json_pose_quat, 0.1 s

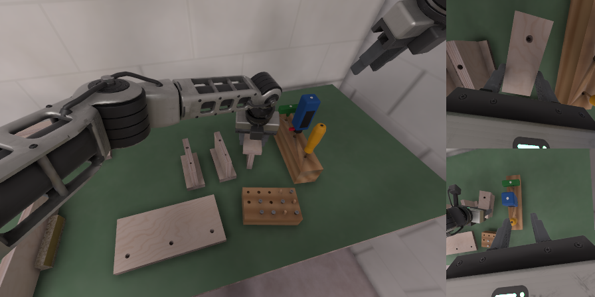R 504 -297 346, 39 11 -91, 30 -95 1, 38. L 516 -88 96, 18 -2 -98, -9 -100 0, 55. Base. Head 0 50. Camera 114 1 537, 65 0 -76, 1 -100 0
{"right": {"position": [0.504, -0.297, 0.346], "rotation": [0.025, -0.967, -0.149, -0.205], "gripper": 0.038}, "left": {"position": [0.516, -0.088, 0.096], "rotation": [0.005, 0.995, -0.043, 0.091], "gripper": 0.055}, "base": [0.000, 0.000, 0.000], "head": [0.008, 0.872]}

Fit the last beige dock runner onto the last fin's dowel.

{"right": {"position": [0.506, -0.297, 0.345], "rotation": [0.026, -0.967, -0.149, -0.204]}, "left": {"position": [0.516, -0.088, 0.082], "rotation": [0.005, 0.995, -0.042, 0.090], "gripper": 0.045}, "head": [0.010, 0.872]}
